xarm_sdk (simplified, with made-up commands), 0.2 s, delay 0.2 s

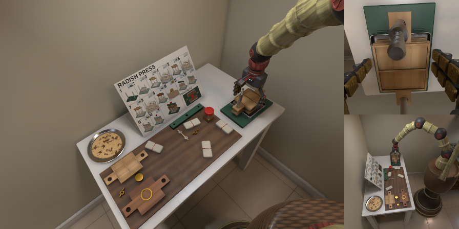R 688 15 87, 4 -4 -100, 80 60 0, 114. Camera 47 335 801, 62 6 -78, -1 -100 -8
arm.set_servo_cartesian([688.5, 15.1, 86.7, 179.7, 3.0, 126.8])
arm.set_gripper_position(735)

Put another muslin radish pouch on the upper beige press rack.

arm.set_servo_cartesian([669.8, 57.0, 152.1, 179.3, 2.5, 129.5])
arm.set_gripper_position(626)
